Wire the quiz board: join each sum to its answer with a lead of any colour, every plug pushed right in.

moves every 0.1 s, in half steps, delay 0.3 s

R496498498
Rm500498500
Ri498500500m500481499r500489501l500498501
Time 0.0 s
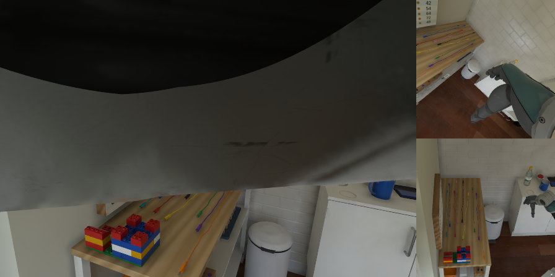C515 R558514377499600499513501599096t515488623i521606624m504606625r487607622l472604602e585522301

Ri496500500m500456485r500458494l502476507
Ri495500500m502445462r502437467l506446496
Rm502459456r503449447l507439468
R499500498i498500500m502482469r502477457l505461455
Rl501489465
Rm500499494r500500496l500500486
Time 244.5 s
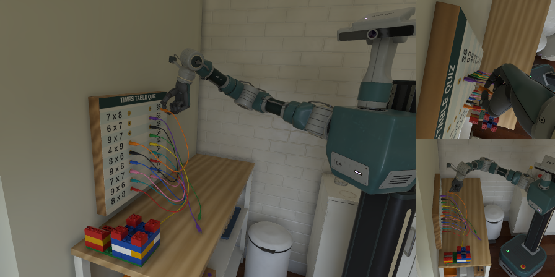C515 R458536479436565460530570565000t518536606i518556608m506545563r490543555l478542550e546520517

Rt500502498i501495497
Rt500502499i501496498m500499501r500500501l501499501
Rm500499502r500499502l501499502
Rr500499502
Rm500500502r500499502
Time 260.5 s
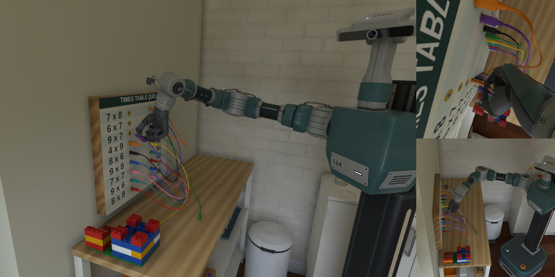C515 R444556450436563457524570567000t518535607i519555609m506545565r490542558l479541553e532527500

hold
hold
hold
hold
hold
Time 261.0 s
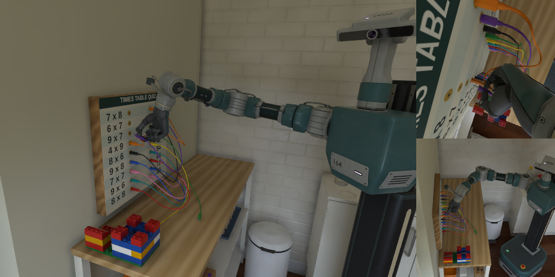C515 R444556450436563457524570567000t518535607i519555609m506545565r490542558l479541553e532527500

hold
R494498501
R489498504499502498500
R488498503
R491498501
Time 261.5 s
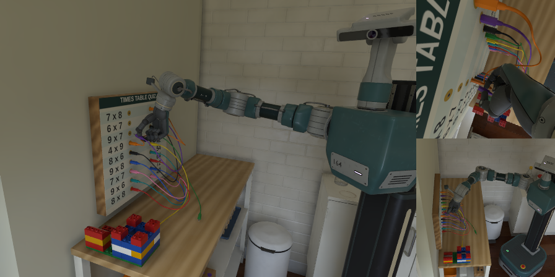C515 R443556450436563457524570567000t518535607i519555609m506545565r490542558l479541553e532527500

R494498501
R497498502
R498498501
R498498501
R501496502501502502500
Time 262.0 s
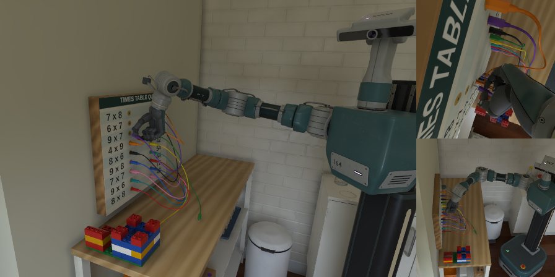C515 R440556451436564457526571566000t518535607i519555609m506545565r490542558l479541553e531526498

R502494503502504503500
R502492503501504506500
R503492505501504506500
R501492506503504505500i501495497
R500494504502504503500t501506497i501494497l500500499
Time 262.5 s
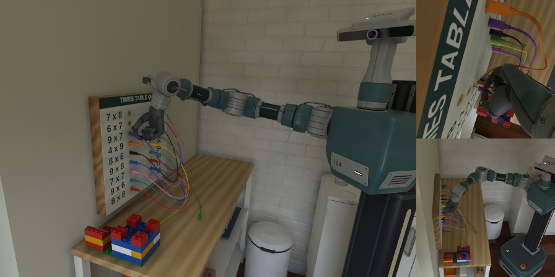C515 R440555452434563458526570566000t518535607i519555609m506545565r490542558l479541553e531526498

R501496502i501493496m500500499r500500499l500501499
Rt501508496m500500498r500501498
Ri501492495l500501499
hold
hold
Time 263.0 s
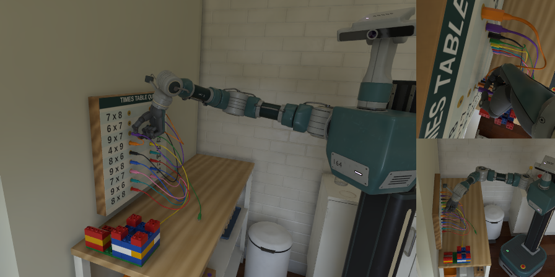C515 R439554453431561461525570566001t517535607i519556609m506545565r490542558l478541552e531526499

R502496499501500502500t502509495i502492495
Rt502513492i503488492
Rt503521486i504481486m500500501r500499501l501499501
R498496501t504526482i506477482
R497496502m500501500r500500499l501500500
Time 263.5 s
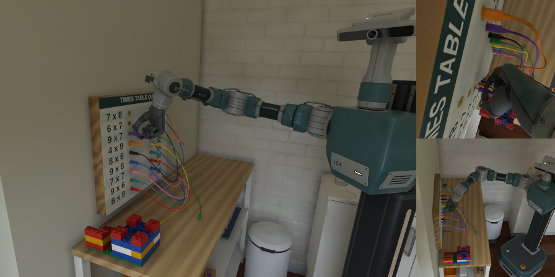C515 R439554453431561461525570567000t517535607i519556609m506545563r490543556l478542551e531526499

R494496501i506476481r500501499l500501499
R490496503t505526481m500500499
R490496503m500500499
R488496503
R486498504
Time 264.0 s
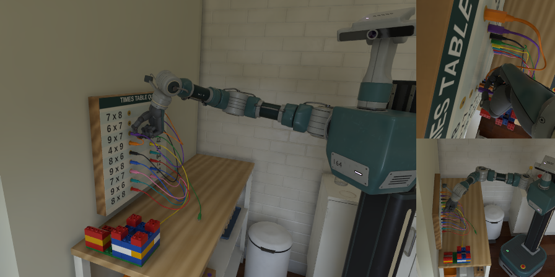C515 R438554454431561461525570567000t516535608i518556609m506545563r490543556l478542551e531526499

R486498504
R490498503
hold
hold
R498498501
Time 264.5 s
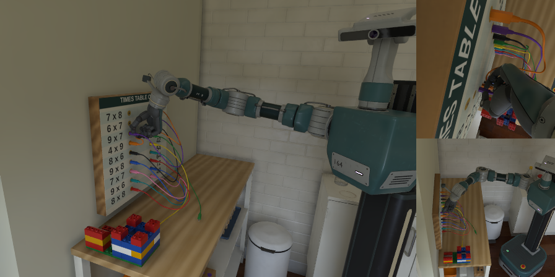C515 R437554454431561461525570567000t516535608i518556609m506545563r490543556l478542551e530526497

R503498498
R505498497
R505498497
Rt504520486i504483487m500499503r500499502l500499501
R505498497t503506494i501497495m500498507r500496504l501498505
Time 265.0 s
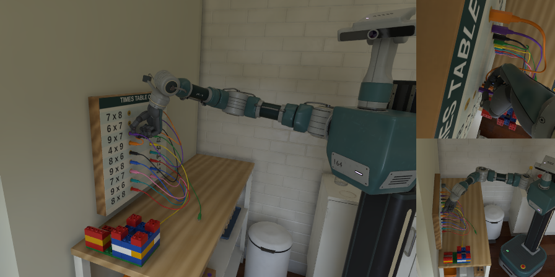C515 R437554454431561461525570566000t516535608i518556609m506545563r490543556l478542551e531526498

Rt502495500i499508499m500499506r500498508
Rt502493500i499510499m500500504r500499507l500499504
Rt501492502i499510501m500500502
Rt500496499i499507500m500500502r500500502l500500502
R502498499t500500499m500500505r500500501
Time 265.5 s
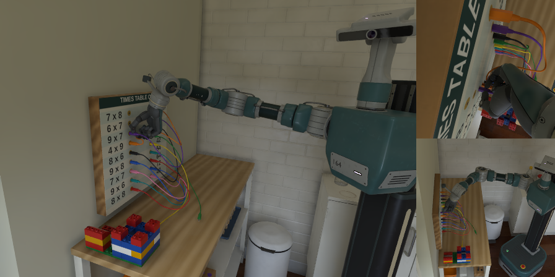C515 R437554454431561461525570567003t517534606i518559607m507544569r490540562l479540556e531526498

Rr500500501l500500502
Ri500500501l500500501
hold
Ri500499501l501499501
Ri500498500
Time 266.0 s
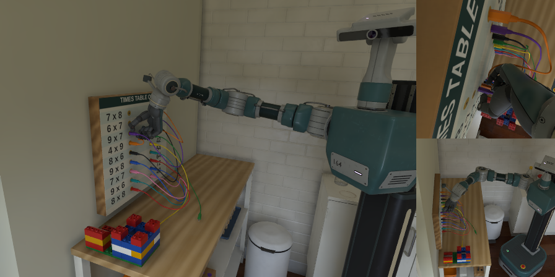C515 R437554454431561461525570567012t518529606i517568608m506544574r490540566l478540558e531526498

R504496500
R513488506i500498500
R528478511502498499500
R558472503510488497500
R587472486519478496500e527480538
R598476458523474496500e518478522
R594484435524472493500
R583498425525472492500
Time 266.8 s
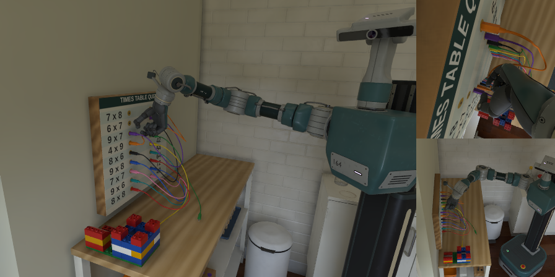C515 R443551455433563461523568569010t518529606i517565608m507544574r490540566l479539559e533525502

R573512427525470492500
R557538439525470492500
R537562452525472492500
R518588464524472493500
R505606469525472495500
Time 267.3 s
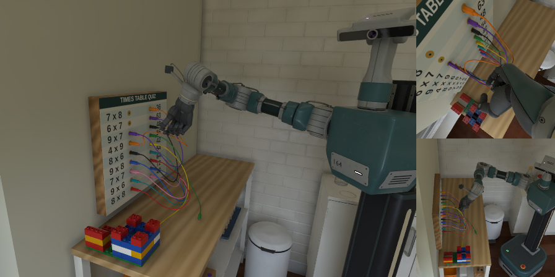C515 R467549440447575460506550586010t518529606i517565608m507544574r490540566l479539559e534520502

R499614475525472495500
R497614476524472493500
R498614478524472493500
R498616478525472495500
R496614477525472495500
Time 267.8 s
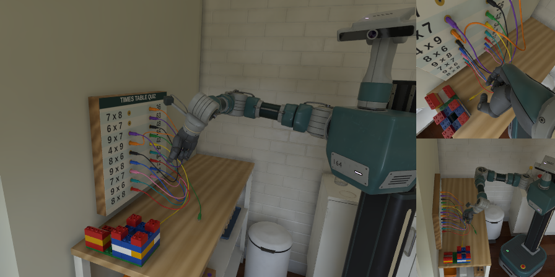C515 R471573431461586467484529594010t518529606i517565608m507544574r490540566l479539559e530527496

R493612481523472496500e485534460
R485602490521474497500e488534461
R479586501520476495500
R486564504516482495500
R496542500511488498500
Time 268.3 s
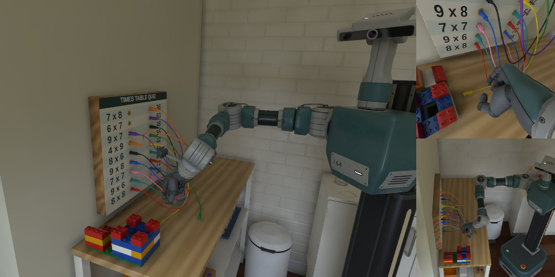C515 R470605426474594479461510591010t518529606i517565608m507544574r490540566l479539559e525538486

R502520499
R502504499501498502500
hold
hold
R480510486
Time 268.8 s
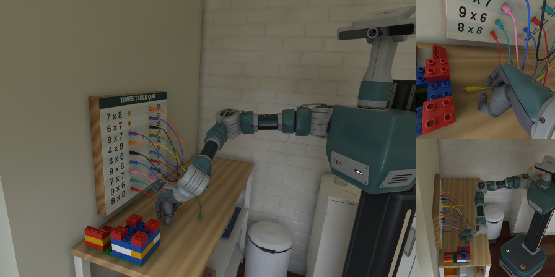C515 R467621426480597488448500585010t518529606i517565608m507544574r490540566l479539559e524544480

R462520476
R472524480
R488518491
R499516498
R502516499
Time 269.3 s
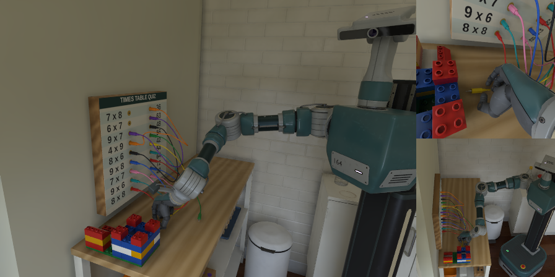C515 R463624424480597488448500585010t518529606i517565608m507544574r490540566l479539559e523545476

R502510499
hold
R502502499t500502500i501497500
Rt500504500i501495500
R504502500i501495500
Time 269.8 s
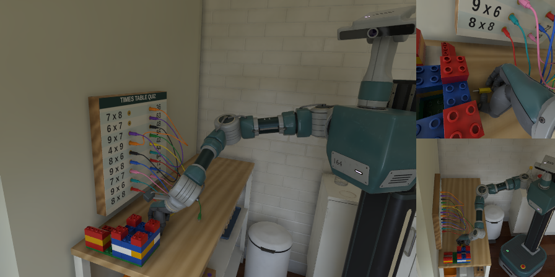C515 R461628423479597487448500585010t518529606i517565608m507544574r490540566l479539559e523548473

Rt500503500i500495500
Rt499502500i500495500
Rt500498500i500499500
Rt501507496i502492495m500500498r500500499l500500499
Rt502516491i503485490m500500497r500500497l500500497
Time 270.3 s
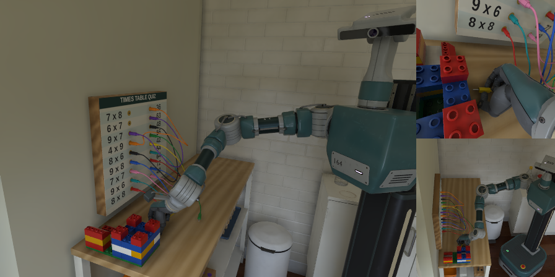C515 R461628423479597487448500585004t518533606i518560608m507544574r490540566l479539559e523548473

Rt502523487i504480486m500500497l501500497
Rt502519489i503484490m500500497r500500497
Rt501517491i502485492m500500497r500500497l501501498
Rt500512495i502489495m500500497l501500498
Rt500510495i502490495m500500497r500500497l500500498
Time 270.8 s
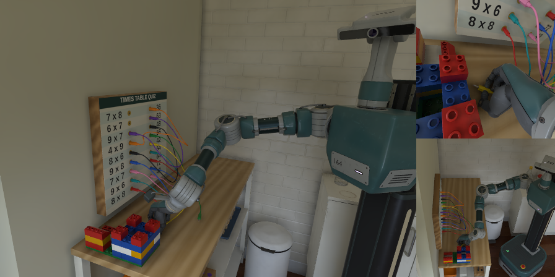C515 R461628423479597488448500585000t519536605i519556606m507544571r490540563l479539557e523548473

Rt501512493i503487493m500500497r500500497l500500498
Rt501515491i503485491m500500497l500500498
Rt501517489i503483489m500500497r500501497l500501498
Rt502519487i504481487m500500497
R504498500m500501498l500501499
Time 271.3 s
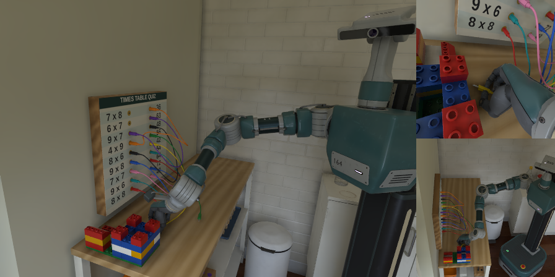C515 R461628423479597488448500585000t519536606i519556607m507544567r490540559l479539553e523548473

R505486501t501515490i503485490m500501498r499501499l500501499
R510468506t500512493i502488493
R522444517496506500500t499507496i501492496m500501498r500501498l500501499
R540432525489512502500t499502498i501496498m500501498r500501498l500501498
R564432518483518503500t499502499m500501499l500501499
